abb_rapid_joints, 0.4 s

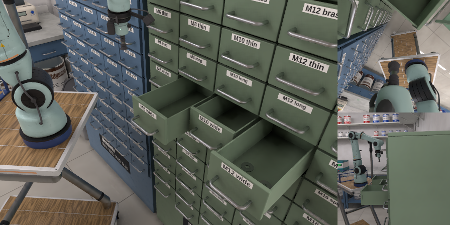R joints -26 -14 1 125 6 67 22, 552 33 232, -1 10 -100, 4 -99 -10, 40. Camera 752 -784 580, -5 81 -59, 100 7 0
MoveAbsJ [-25.8,-13.5,0.9,124.9,5.9,66.8,22.0], vmax, fine, tool0;
g_MoveTo 40.0;

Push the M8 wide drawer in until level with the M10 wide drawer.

MoveAbsJ [-24.7,-12.2,-13.8,126.2,20.1,64.9,-5.7], vmax, fine, tool0;
